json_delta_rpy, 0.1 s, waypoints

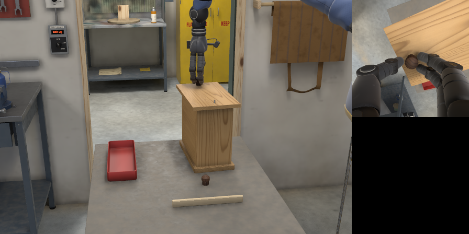R 720 -332 304, -1 1 -100, 16 99 1, 28, tips 0 -26 177, 15 25 178, -15 25 178. Base. Camera 668 1509 797, 8 -94 -34, -100 -8 -1

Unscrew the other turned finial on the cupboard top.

{"arm": {"position": {"x": -1.6, "y": 0.1, "z": 0.4}, "rotation": {"roll": -0.3, "pitch": 0.6, "yaw": -33.2}, "grip": 0.18, "thumb": {"thumb_x": 0.0, "thumb_y": 0.5, "thumb_z": -0.1}, "index": {"index_x": 0.0, "index_y": -0.3, "index_z": -0.1}, "middle": {"middle_x": 0.0, "middle_y": -0.7, "middle_z": -0.1}}, "base": {"forward": 0.1, "left": 0.2, "turn_left": 0.0}}
